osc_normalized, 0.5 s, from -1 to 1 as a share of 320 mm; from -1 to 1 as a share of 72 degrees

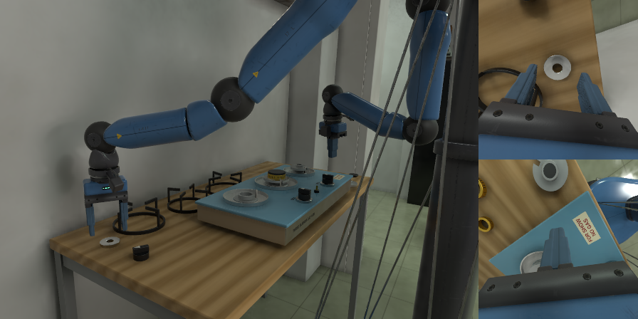R 360 -252 146, -1 -14 -99, -98 21 -2, 0. L 494 567 46, 0 0 -100, 30 95 0, 64. Base. Camera -281 885 394, 69 -69 -22, -70 -71 2

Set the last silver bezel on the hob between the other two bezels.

[-0.045, -0.247, -0.157, 0.005, 0.016, 0.155, -0.13, 0.000, 0.000, 0.000, 0.000, 0.000, 0.000, -0.36, 0.000, 0.000, 0.000]
